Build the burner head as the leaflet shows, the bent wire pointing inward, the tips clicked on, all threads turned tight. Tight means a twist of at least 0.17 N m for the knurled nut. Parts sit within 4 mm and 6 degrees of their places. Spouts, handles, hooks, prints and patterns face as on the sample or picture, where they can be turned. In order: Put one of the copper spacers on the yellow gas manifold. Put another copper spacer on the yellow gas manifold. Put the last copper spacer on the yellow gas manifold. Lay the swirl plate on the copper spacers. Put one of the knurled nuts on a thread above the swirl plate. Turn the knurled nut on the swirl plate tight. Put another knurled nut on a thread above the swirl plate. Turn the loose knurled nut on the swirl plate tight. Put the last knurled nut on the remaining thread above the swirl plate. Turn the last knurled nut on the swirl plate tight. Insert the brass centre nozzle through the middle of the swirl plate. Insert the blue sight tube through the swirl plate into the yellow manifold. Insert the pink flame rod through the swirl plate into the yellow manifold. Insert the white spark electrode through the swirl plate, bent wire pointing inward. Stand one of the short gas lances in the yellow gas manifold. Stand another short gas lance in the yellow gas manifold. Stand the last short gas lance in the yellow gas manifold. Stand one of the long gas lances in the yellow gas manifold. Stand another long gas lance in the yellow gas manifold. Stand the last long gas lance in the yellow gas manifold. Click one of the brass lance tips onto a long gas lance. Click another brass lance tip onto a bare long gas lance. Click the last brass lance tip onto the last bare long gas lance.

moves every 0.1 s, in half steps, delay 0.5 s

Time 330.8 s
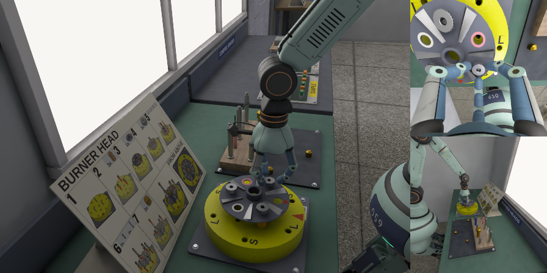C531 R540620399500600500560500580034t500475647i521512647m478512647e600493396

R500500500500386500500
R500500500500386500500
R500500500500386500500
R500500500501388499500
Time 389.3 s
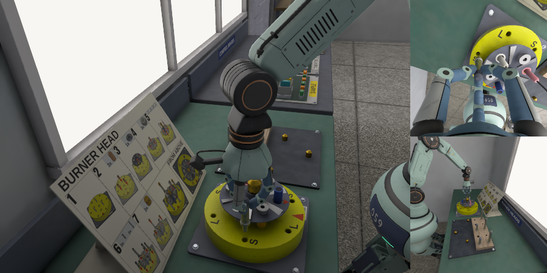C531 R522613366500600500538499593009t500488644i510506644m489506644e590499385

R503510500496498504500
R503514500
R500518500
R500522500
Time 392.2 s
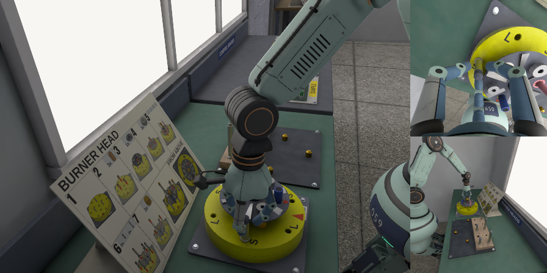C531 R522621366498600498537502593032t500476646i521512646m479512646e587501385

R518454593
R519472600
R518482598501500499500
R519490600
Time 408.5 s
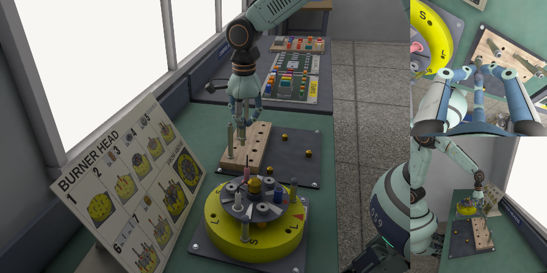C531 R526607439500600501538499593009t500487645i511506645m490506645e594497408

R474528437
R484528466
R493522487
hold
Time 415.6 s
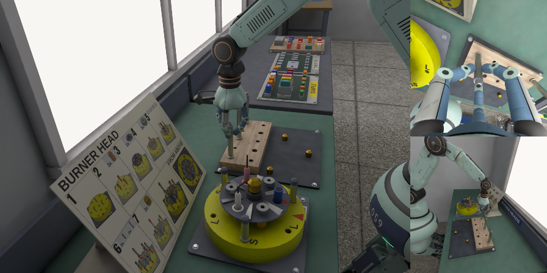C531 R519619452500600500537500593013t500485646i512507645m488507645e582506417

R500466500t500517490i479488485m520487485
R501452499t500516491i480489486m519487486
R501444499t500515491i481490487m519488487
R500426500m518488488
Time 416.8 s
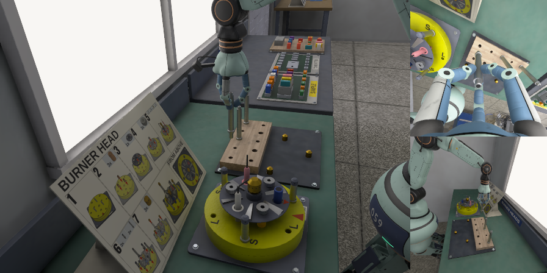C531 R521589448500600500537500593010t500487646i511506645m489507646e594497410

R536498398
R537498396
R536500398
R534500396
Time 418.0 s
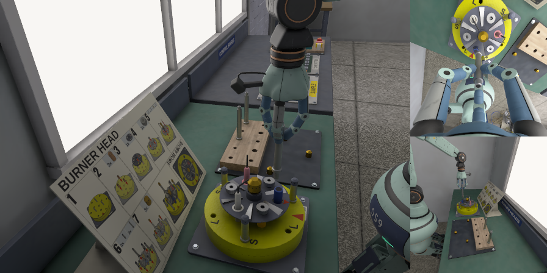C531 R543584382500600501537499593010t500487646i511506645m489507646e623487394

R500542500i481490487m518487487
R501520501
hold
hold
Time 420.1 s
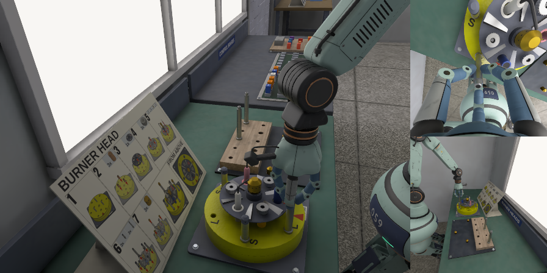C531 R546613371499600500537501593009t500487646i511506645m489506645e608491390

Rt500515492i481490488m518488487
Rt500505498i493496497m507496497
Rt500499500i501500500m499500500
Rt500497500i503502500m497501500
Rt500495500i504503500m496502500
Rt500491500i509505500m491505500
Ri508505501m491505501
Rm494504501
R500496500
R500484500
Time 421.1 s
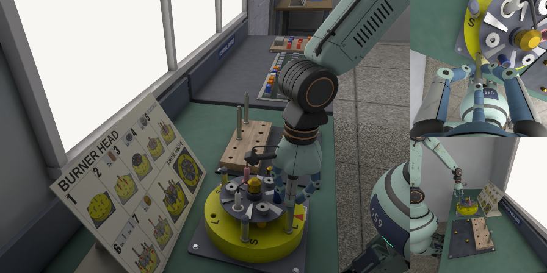C531 R546613371500600500537500593014t500484646i513507645m487507645e608491390

R500468500
R500452500
R498440507
R495442535
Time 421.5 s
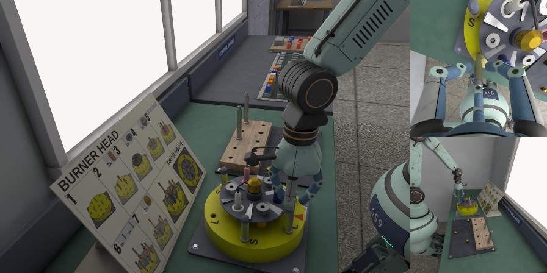C531 R546614371500600500537500593032t500476646i521512646m479512646e608491390

R489450568
R484466589
R481480600
R481490603
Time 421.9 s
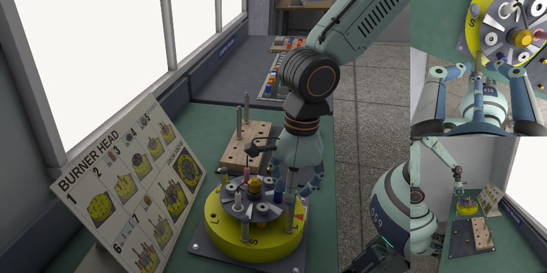C531 R546605371499600500537501593033t500476646i521512646m479512646e614489392

R481496606
R481500606
R481502606
R481502606
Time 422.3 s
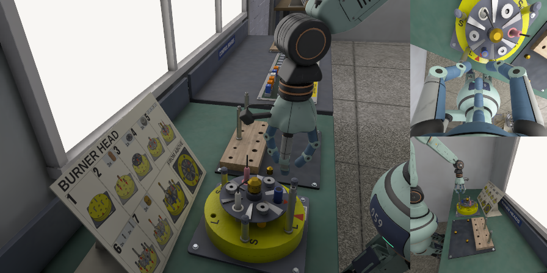C531 R543595390499600499537501593033t500476646i521512646m479512646e619488394

R481504606
R481504606
R481504606504500499500
R481504606
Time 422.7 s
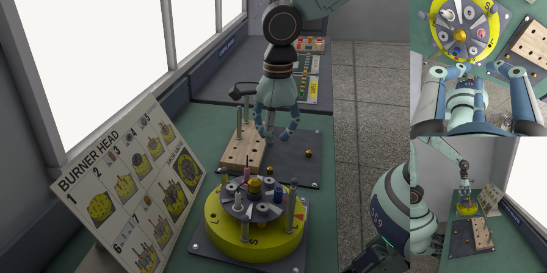C531 R540595410499600498537502593033t500476646i521512646m479512646e614489396

R480504604
R480506604
R483508601
R481512597
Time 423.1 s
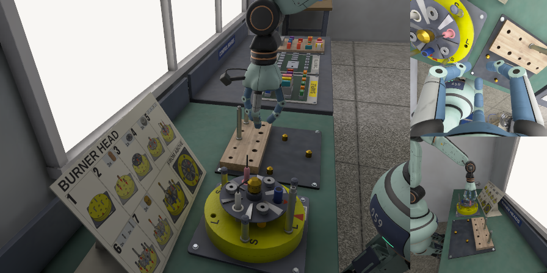C531 R535595436500600499537501593033t500476646i521512646m479512646e606492403

R483516593
R485526586
R486534573
R490534548
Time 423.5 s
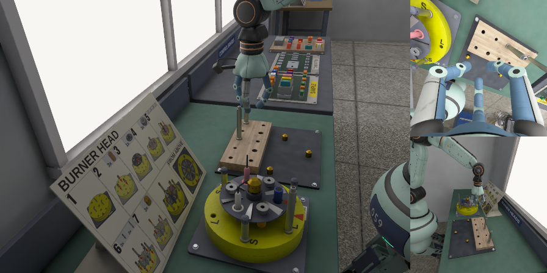C531 R532596458500600499537501593033t500476646i521512646m479512646e597497413

R496530523
R498516507
R500506500
hold
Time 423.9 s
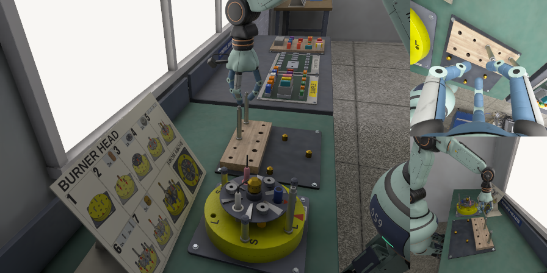C531 R529601475500600499537500593033t500476646i521512646m479512646e589504424

hold
R500512500
R500528500
R500544500
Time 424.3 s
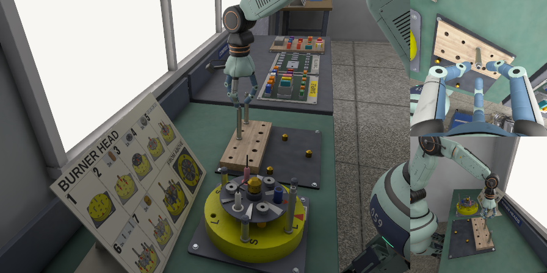C531 R528606480500600500537500593033t500476646i521512646m479512646e587506427

R500550500
R500544500
R500530500
R500514500
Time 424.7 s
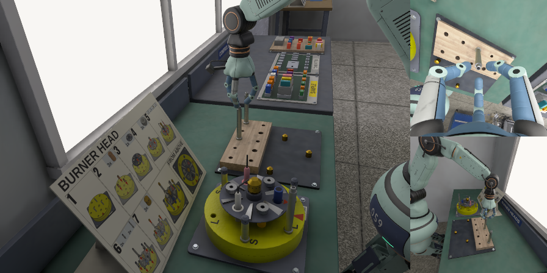C531 R528608480500600500537500593033t500476646i521512646m479512646e587507427

R500504500
hold
hold
Rt500505500i496498500m505497500
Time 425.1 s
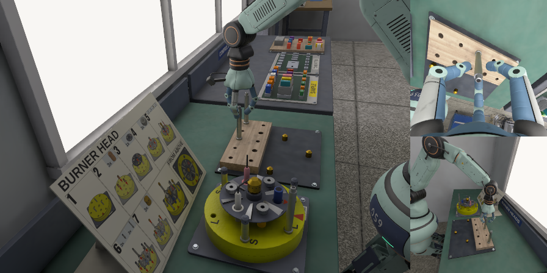C531 R528617480500600500537500593033t500476646i521512646m479512646e584510430

Rt500511500i491495500m510494500
Ri491495500
Rt500506497i491495496m509494495
Rt500503500i497498500m503498500
Rt500508496i491495495m511494494
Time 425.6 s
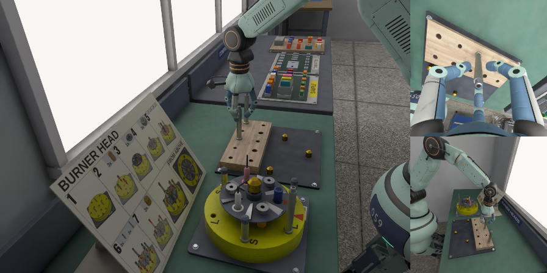C531 R528619480500600500537500593029t500478646i520511646m481511647e584510430

Rt500519491i479488487m522487486
Rt500524485i471484477m530483476
R500496500t500518490i478488484m522486483
R500484500t500516491i480489486m520487485
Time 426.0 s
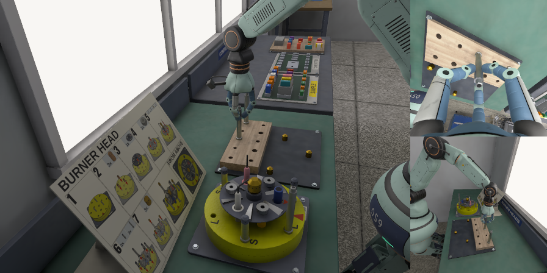C531 R528619480500600500537500593013t500485645i513507645m488507645e584510430

R500470500t500514492i481490488m519487487
R500456500m518488487
R500446500t500515491i480490487m519487486
R499430496t500517490i478488485m521486484
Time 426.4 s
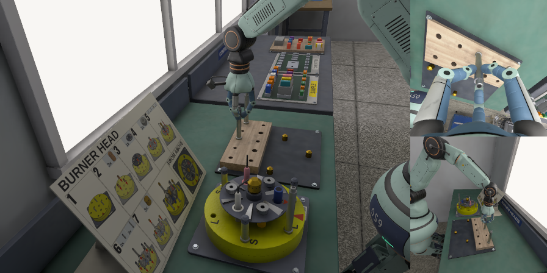C531 R528618480500600500537500593009t500488645i512506645m490507645e584510430

R496420484t500519489i476487483m524485482
R491418459t500520488i475486482m525484481
R487432433
R480456414i475487482m524484481
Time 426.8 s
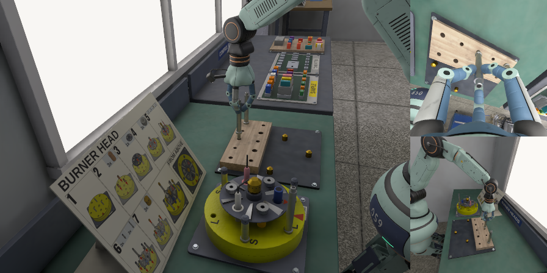C531 R528608480500600500537500593010t500487645i512506645m489507645e587507428

R476476402
R476486399
R476490396
R476490399
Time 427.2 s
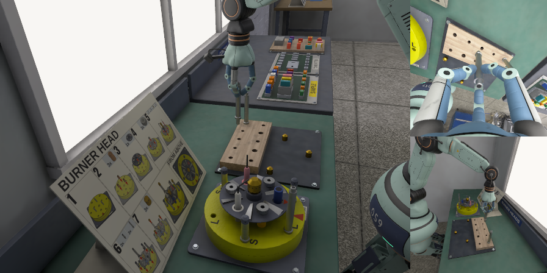C531 R525592469499600501537500593009t500487645i512506645m490507645e592501420

R476490399
R476490396
R476488396
R475488397
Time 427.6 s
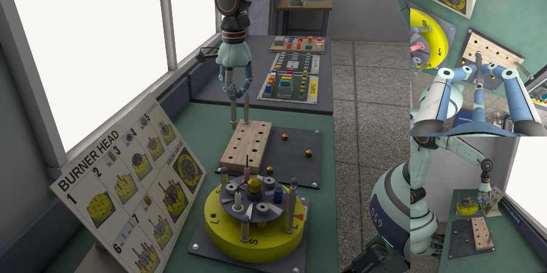C531 R521589450500600501537499593009t500488645i512506645m490507645e594497410

R475490397
R475490397
R475490397
R478494400m523484481
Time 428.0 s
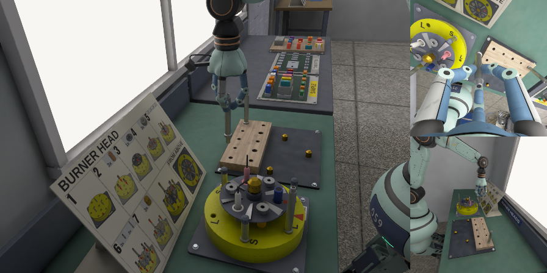C531 R515587427500600501537499593009t500488645i512506645m490507645e595496403

R479504405
R481528419
R484554439
R490572463
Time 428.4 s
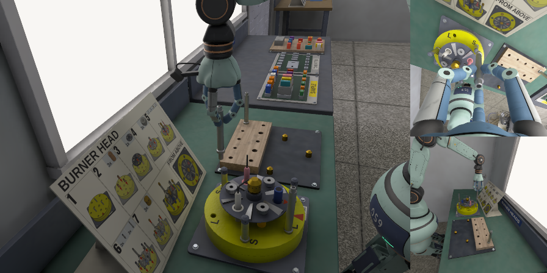C531 R510584404500600501537499593009t500488645i512506645m490507645e593497397

R496574487
R500560497
R500538500499500501500
R500520500
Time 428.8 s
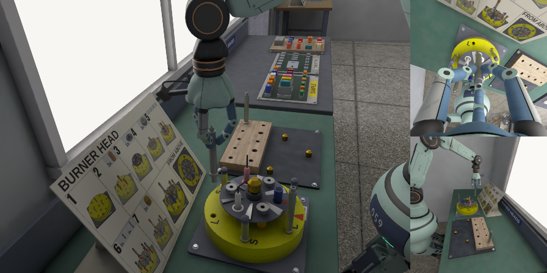C531 R505590387500600501537499593009t500487645i511506645m490506645e588499392

hold
Rm523483482
R501498501
hold
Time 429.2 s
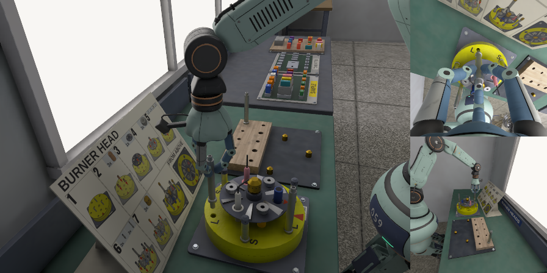C531 R505604385500600500537500593009t500487645i511506645m490506645e584502391

hold
R501504499
R501510499
R501514499
R500516500
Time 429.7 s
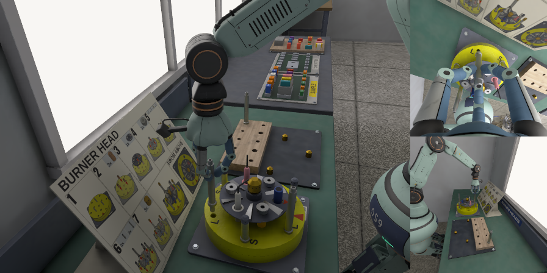C531 R505604385500600500537500593009t500487645i511506645m489506645e584502391

R500520500
R500524500
R500524500
R500526500
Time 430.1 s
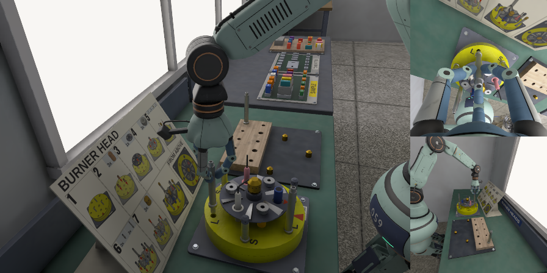C531 R505606384500600500537500593009t500487645i511506645m489506645e583503391

R500526500
R500520500
R500508500
R500502500
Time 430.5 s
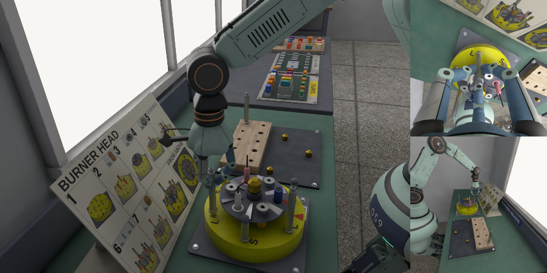C531 R505611384500600500537500593009t500487645i511506645m489506645e581504391

R500502500
hold
hold
Rt500511494i486493492m512490492
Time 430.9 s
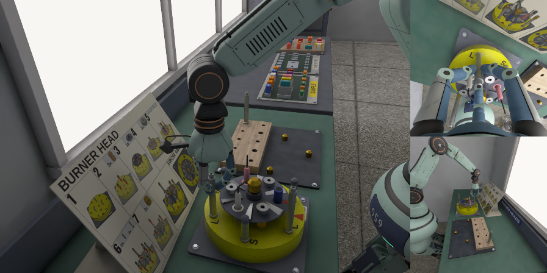C531 R505614384500600500537500593009t500488645i511506645m489506645e580505391

Rt500501500i499500500m501500500
Rt500498500i502501500m498501500
Rt500496500i503502500m497502500
Rt500491500i507504500m492504500
Rt500489501i509505501m490505501
Rt500493501i507504501m493504501
Ri503502501
R500490500
R500474500
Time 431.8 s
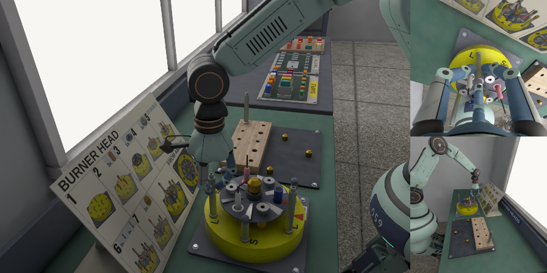C531 R505614384500600500537500593015t500484645i514508645m487508646e580505391

R501456501
R501442501
R506436521
R514440556
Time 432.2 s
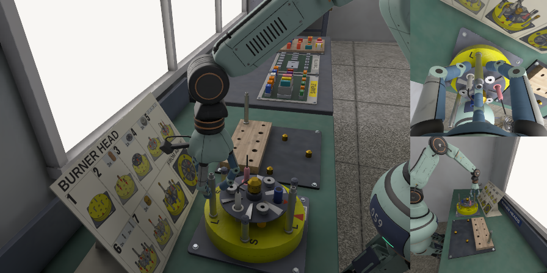C531 R505614384500600500537500593033t500476646i521512646m479512647e580505391

R521454584
R524472598
R525486603
R528494606
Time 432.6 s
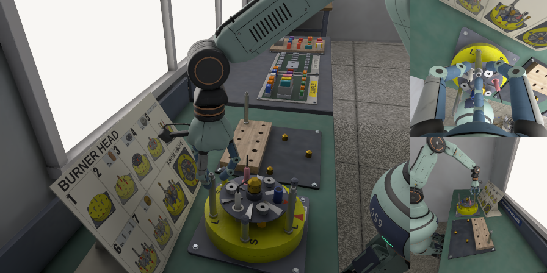C531 R505603385500600500537500593033t500476646i521512646m479512647e585501392

R526498607
R525500608
R528500608
R528502606
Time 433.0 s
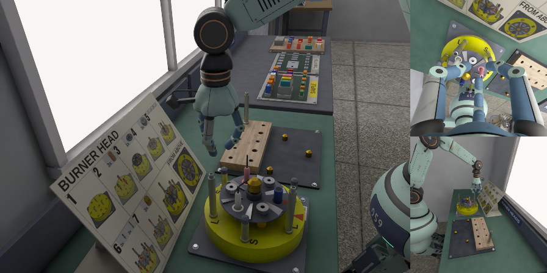C531 R510595404499600500537501593033t500476646i521512646m479512647e592497398

R526502607
R525502605
R525502605
R525502605
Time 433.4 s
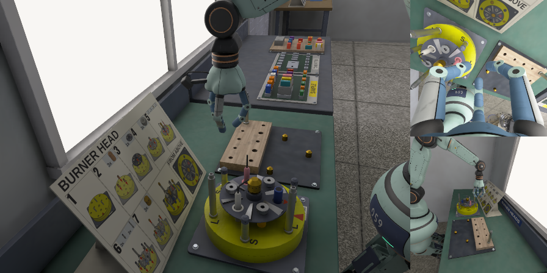C531 R516594427499600499537501593033t500476646i521512646m479512647e594497404

R526502607
R525502605
R525504605501500499500
R526506604
